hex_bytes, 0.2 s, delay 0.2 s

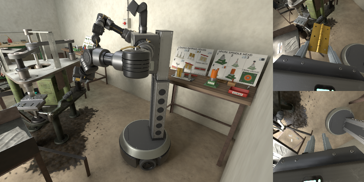R -341 331 1232, 0 100 0, 94 0 34, 26. L -348 321 801, -53 63 56, 85 36 39, 62. Base. Camera 1330, 0 44 90, 100 0 0

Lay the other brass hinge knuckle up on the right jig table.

800800800800800800C478008008008008008007BFA5B7FA7B4
